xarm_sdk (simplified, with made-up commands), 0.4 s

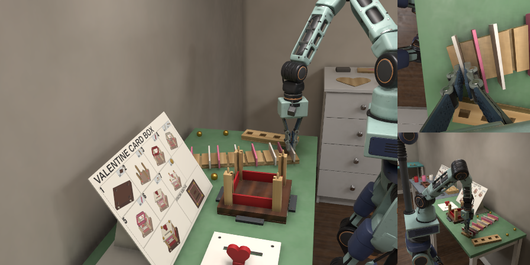R 344 -16 876, 0 0 -100, 91 42 0, 5. Base. Camera 125 1183 1464, 41 -82 -40, -90 -42 -6
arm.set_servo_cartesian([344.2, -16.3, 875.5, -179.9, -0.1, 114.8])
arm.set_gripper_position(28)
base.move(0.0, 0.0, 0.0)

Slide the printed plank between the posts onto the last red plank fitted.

arm.set_servo_cartesian([340.7, 17.2, 944.6, -180.0, -0.2, 112.8])
arm.set_gripper_position(0)
base.move(-0.2, 0.1, 0.0)
